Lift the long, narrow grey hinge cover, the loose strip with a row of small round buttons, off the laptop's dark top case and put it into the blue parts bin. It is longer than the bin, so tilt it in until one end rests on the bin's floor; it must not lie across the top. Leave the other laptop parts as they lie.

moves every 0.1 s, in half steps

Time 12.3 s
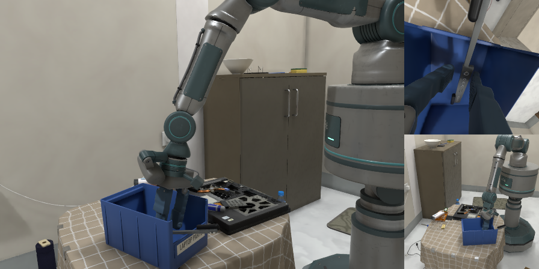C510 R475589426479597487438477425037e536445450

R502442498
R504420499
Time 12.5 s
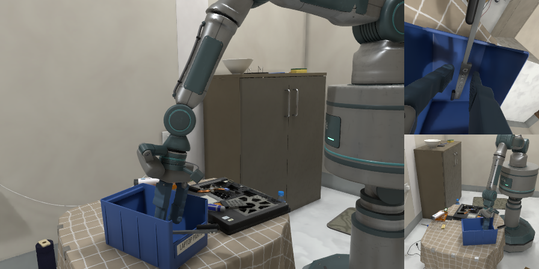C510 R475584426479597487438477425037e537440450

R509402503
R518392509
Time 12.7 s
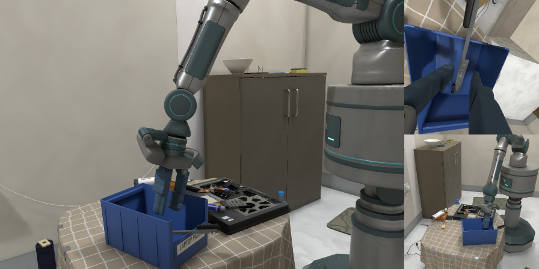C510 R475574426479597487438477425037e539432451

R529390513
R537404516500500498540
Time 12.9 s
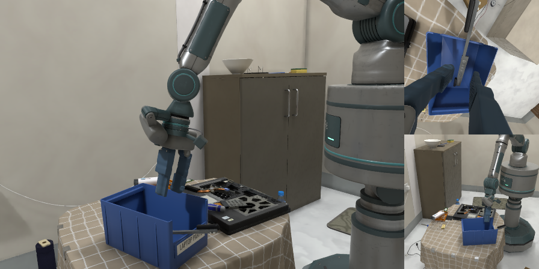C510 R478563427479597487438477425037e543421452

R542426517500500498540
R539450515500500498540
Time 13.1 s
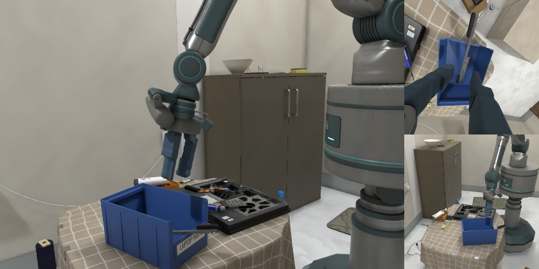C510 R482555429479597487438477425041e547413454

R535468514500500500540
R524482510500500500527
